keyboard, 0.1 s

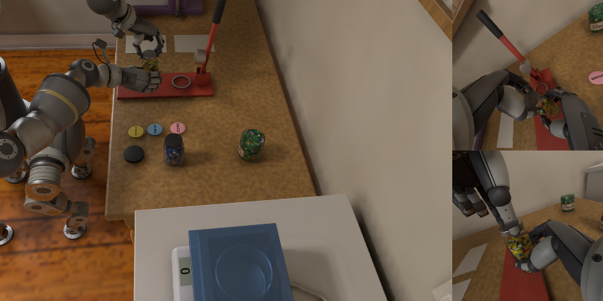R -158 736 839, 31 52 80, 93 -1 -36, 37, tips 13 13 105, 18 62 105, 3 63 105, -10 59 102, -24 71 92. L -157 672 844, 0 100 0, -89 0 -46, 30, tips 13 -17 104, 21 -60 105, 4 -59 105, -9 -36 47, -18 -35 43. Camera 835, 7 79 61, 100 -9 0

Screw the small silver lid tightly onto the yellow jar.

R> x15 L> s1 e10 x15
